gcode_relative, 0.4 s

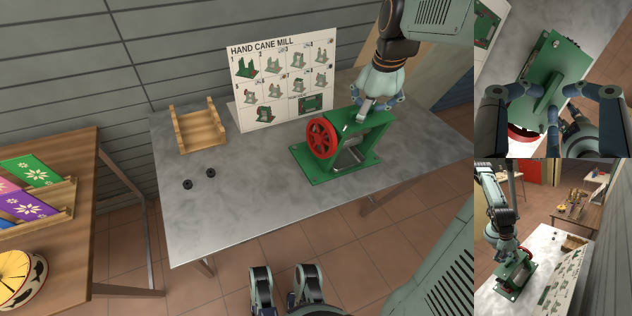R 470 -168 213, 7 -24 -97, -94 -33 1, 34, tips 0 -24 132, 21 12 133, -23 13 135. Base. Camera 64 207 593, 57 -3 -82, -5 -100 0

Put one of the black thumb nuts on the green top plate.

G91 G1 X-0.5 Y0.5 Z19.4 A0.0 B0.0 C0.0 S32.6
M100 (thumb) 0.0 0.2 1.0
M100 (index) 1.2 0.0 1.0
M100 (middle) 3.2 -1.6 -3.0
